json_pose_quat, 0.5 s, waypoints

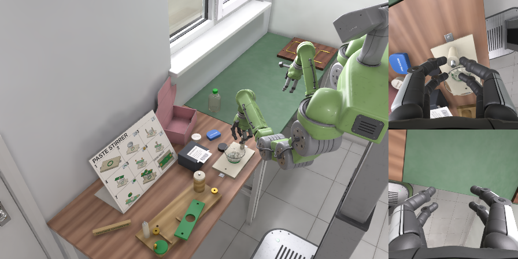R 386 -501 269, 24 -24 -94, 27 -91 30, 66, tips 19 -41 147, 18 41 147, -18 41 147, -18 -41 146. L 468 -152 103, 0 -1 -100, -94 35 0, 22, tips 19 19 146, 18 -19 146, -18 -18 146, -18 19 146. Base. Camera -28 1017 1275, 41 -62 -67, -83 -56 0
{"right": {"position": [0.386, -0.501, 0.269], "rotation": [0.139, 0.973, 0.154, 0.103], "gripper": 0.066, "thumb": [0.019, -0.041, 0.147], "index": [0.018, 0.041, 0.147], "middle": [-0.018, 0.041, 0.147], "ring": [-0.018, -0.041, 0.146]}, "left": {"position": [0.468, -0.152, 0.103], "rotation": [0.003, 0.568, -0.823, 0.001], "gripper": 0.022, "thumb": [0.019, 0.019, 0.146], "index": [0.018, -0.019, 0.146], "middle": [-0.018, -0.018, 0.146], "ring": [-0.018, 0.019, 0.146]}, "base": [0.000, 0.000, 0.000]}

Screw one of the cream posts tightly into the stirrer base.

{"right": {"rotation": [0.140, 0.973, 0.154, 0.103], "thumb": [0.019, -0.041, 0.146], "middle": [-0.018, 0.042, 0.147]}, "left": {"position": [0.477, -0.161, 0.103], "rotation": [0.003, 0.249, -0.969, 0.003], "gripper": 0.003, "thumb": [0.019, -0.002, 0.137], "index": [0.018, 0.011, 0.132], "middle": [-0.018, 0.011, 0.133], "ring": [-0.018, -0.008, 0.134]}}
